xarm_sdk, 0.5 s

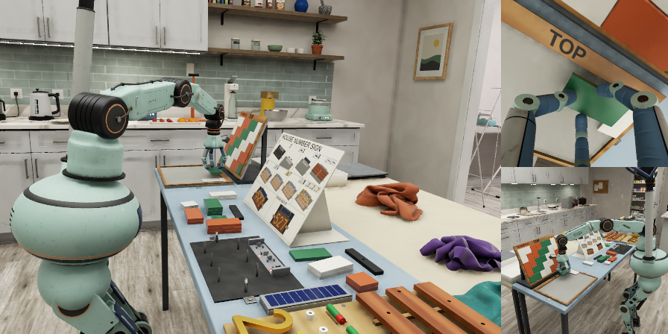R 483 501 859, 0 2 -100, -9 -100 -2, 38, tips 0 -20 143, 28 11 146, -28 11 146. Base. Camera -69 -1125 1232, 41 89 -21, 91 -41 3
arm.set_servo_cartesian([482.6, 500.9, 859.4, -179.1, 0.0, -5.4])
arm.set_gripper_position(226)
arm.move_thumb(0.0, -20.3, 142.9)
arm.move_index(28.1, 10.8, 145.6)
arm.move_middle(-28.2, 10.6, 145.7)
base.move(0.0, 0.0, 0.0)

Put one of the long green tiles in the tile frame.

arm.set_servo_cartesian([484.4, 500.3, 838.2, -180.0, 0.4, -5.4])
arm.set_gripper_position(136)
arm.move_thumb(0.0, -20.2, 142.8)
arm.move_index(13.6, 7.8, 140.7)
arm.move_middle(-13.9, 8.2, 141.3)
base.move(0.0, 0.1, 0.0)
